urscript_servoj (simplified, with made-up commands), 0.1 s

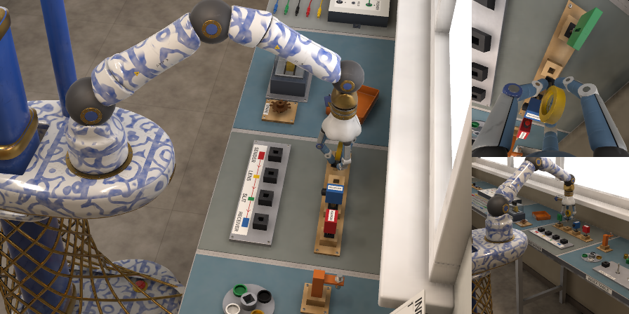R joints -19 50 -14 71 12 60 9, 625 113 99, 0 0 -100, 100 -8 0, 15, tips 0 -13 146, 14 9 147, -14 9 147. Torso joints 528. Base. Camera 627 -1306 1404, -13 72 -68, 98 18 0
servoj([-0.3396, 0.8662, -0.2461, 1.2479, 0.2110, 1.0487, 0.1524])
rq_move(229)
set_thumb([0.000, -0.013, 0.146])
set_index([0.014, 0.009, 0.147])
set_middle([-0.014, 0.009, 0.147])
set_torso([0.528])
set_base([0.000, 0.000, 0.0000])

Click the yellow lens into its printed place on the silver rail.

servoj([-0.3676, 0.8256, -0.2830, 1.2774, 0.2311, 1.0674, 0.2885])
rq_move(255)
set_thumb([0.000, 0.003, 0.138])
set_index([-0.009, -0.005, 0.132])
set_middle([0.007, -0.005, 0.132])
set_base([0.000, 0.000, 0.0002])
